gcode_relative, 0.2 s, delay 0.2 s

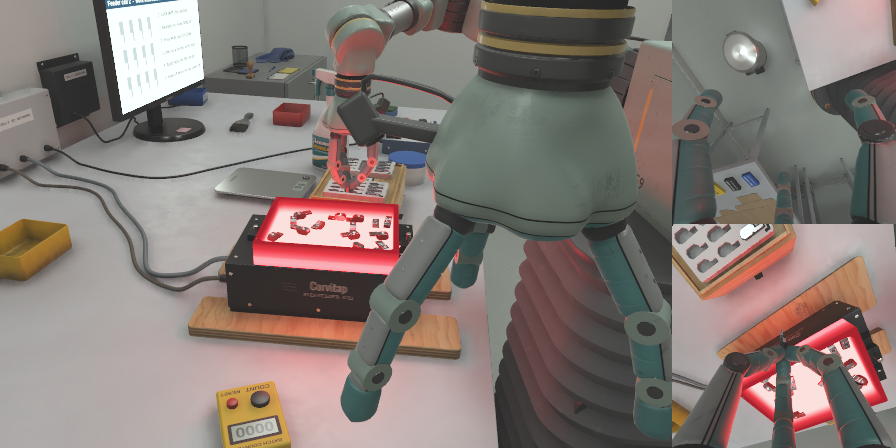R 491 -236 176, 1 0 -100, -39 92 -1, 0, tips 0 -8 146, 6 6 146, -6 3 146. L 398 390 326, 0 0 -100, 0 -100 0, 142, tips 0 82 147, 71 -41 147, -71 -41 147. Base. Camera 477 626 517, 3 -89 -45, -100 -5 2

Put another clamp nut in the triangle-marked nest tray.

T1 G91 G1 X-4.8 Y-51.4 Z-3.3 A-0.1 B-0.7 C-8.8 S0.0
T2 G91 G1 X0.0 Y-0.4 Z0.1
